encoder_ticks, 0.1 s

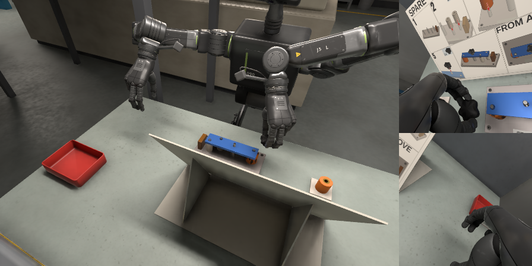R joints 112 64 -78 111 -103 84 -134, 520 -287 993, 0 0 -100, 100 1 0, 62, tips 15 8 124, 24 85 126, 6 85 125, -10 40 66, -21 39 60. L joints 144 26 -119 115 88 -83 114, 482 124 961, 0 0 -100, -84 -54 0, 29, tips 15 -25 124, 24 -69 125, 6 -68 124, -10 -43 56, -22 -42 51. Torso joints 177. Base. Camera 1004 149 1426, -66 -32 -68, -44 90 1
3325,2773,1159,3310,871,3003,528,62,15,8,124,24,85,126,6,85,125,-10,40,66,-21,39,60,3684,2345,695,3360,3054,1102,3347,29,15,-25,124,24,-69,125,6,-68,124,-10,-43,56,-22,-42,51,177,0,0,2048

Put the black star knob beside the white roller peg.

3325,2773,1159,3310,871,3003,528,62,15,8,124,24,85,126,6,85,125,-10,40,66,-21,39,60,3696,2454,682,3438,2994,1148,3240,14,20,-62,109,21,-49,118,6,-53,118,-10,-42,56,-21,-41,51,177,0,0,2048
